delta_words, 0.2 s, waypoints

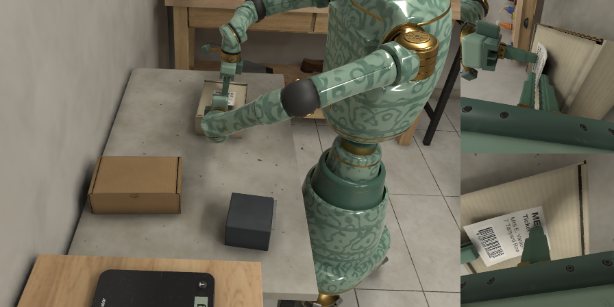R 20 827 1361, -9 100 0, 8 1 100, 0. L 9 815 1259, 6 25 97, -2 97 -25, 8. Base. Camera 911, 3 63 78, 100 -5 0

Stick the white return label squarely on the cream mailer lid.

R up 6 near 1 tipaway 0 open 28 L left 3 up 5 near 30 tipaway 0 open 12 B500500500
